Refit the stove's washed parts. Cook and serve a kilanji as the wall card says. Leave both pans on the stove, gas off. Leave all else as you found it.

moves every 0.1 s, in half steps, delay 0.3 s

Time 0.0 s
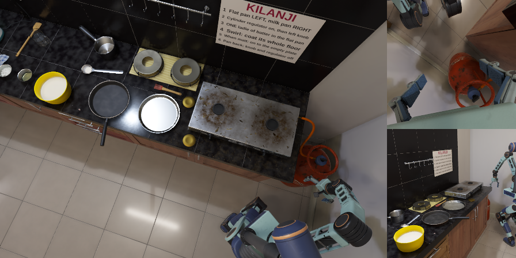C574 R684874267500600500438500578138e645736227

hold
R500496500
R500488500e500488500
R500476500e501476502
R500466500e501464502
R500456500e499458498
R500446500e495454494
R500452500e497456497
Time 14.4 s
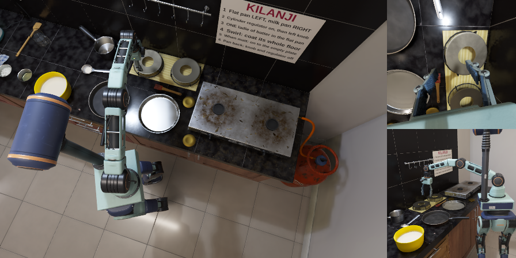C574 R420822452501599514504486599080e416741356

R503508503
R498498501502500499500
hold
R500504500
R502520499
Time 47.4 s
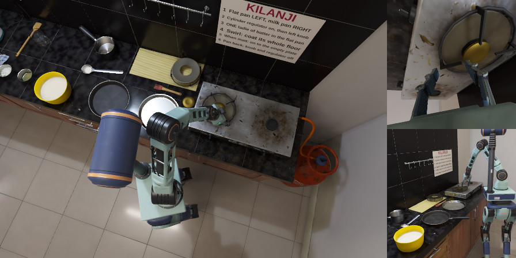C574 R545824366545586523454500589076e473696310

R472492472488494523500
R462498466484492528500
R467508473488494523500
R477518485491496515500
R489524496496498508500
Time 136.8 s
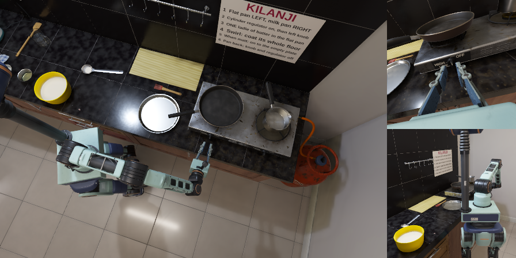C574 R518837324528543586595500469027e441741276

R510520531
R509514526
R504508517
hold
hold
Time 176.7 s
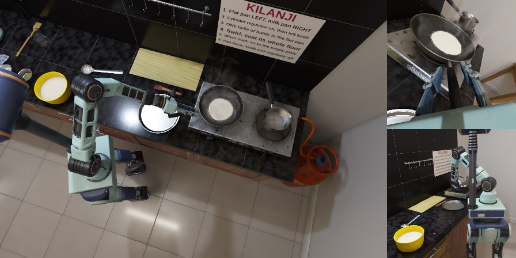C574 R499819371587549492529437428050e396710354

hold
hold
hold
hold
hold
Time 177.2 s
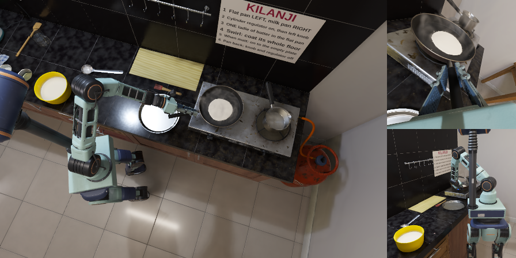C574 R499819372586549492529437428022e396710354

R500498500499500498490
hold
hold
R497492500498498494500
R496484501495494488500
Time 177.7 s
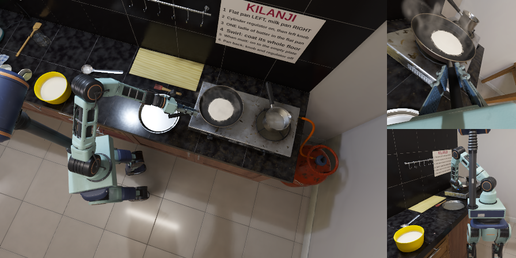C574 R499819372587549492529437428022e396710354

R497474503493494488500e479502506
R498470501490498490500e479500506
R501472502489500486500
R500480500490500482500
R499492498495498478500
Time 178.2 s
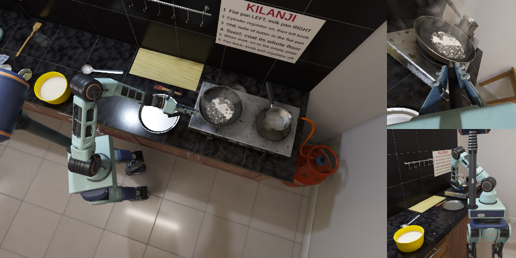C574 R498816372588546493530432433021e393709354

R500500497498500476500
R502510499504500476500
R504516502508500478500
R503514500514498483500
R503510500520498486500
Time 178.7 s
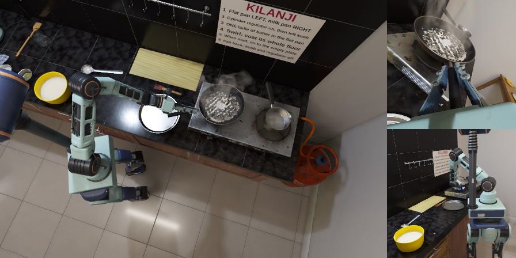C574 R498814372594532490519424437021e391717361

R500502500522498492500
R498496501522500498500
R497490503521500503500
R498486501521498506500
R497482500518498509500
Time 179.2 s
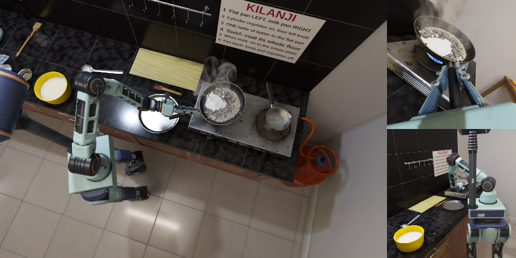C574 R499818372597525496514433427021e392721364

R494476499515498511500
R494472499512498511500
R496468498509498511500
R499466496505500512500
R501464494502500512500
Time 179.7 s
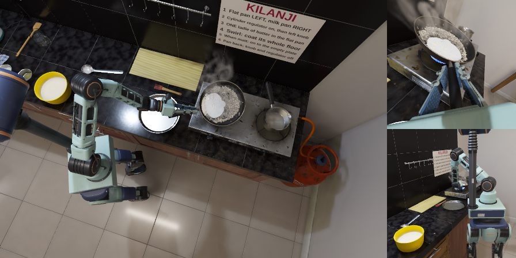C574 R498814373592539503524448418021e394708353

R502464496496498511500
R500466497493498511500
R500466500490498510500
R503464500488496507500
R503468500484496506500
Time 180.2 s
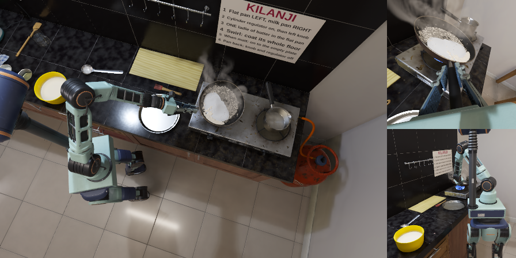C574 R498806371583555504534454418021e392697340

R503472500481496502500
R502478506480496498500
R502480506481496495500
R499488506481496492500
R499494506481496490500
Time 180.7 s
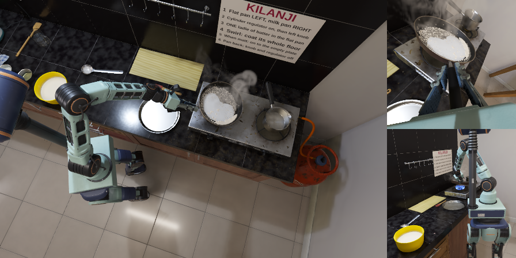C574 R499799371576565496542447427021e394694335

R497500505480496485500
R497504505482498484500e486522537
R496510501485498481500e483526542
R496516498489496480500e478530546
R496522498491496479500e475536549
